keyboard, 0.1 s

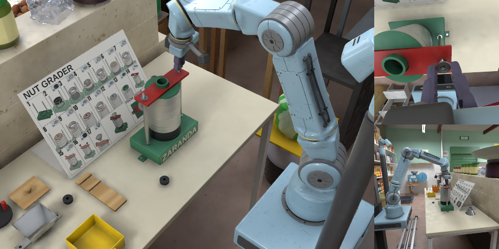R -29 827 1095, -10 99 8, 50 -2 86, 20. Base. Camera 1091, 0 70 71, 100 0 0

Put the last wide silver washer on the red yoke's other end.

> f1 x20
